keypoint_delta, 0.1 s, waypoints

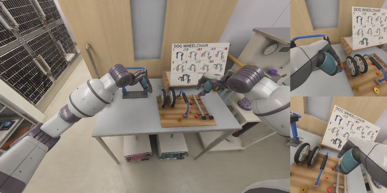R 331 453 472, -16 98 13, 10 -12 99, 17, tips 21 32 153, 23 84 155, 9 54 93. L 30 473 510, 56 83 -5, -1 -5 -100, 4, tips 22 -41 153, 24 -76 155, 9 -56 79. Head -3 47. Camera 1535, 0 73 68, 100 0 0

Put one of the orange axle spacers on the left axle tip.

R473606498551502475548509476t500501500i499499500m500501500 L349536499554453504552455495t503485496i501515496m500501501 E503498
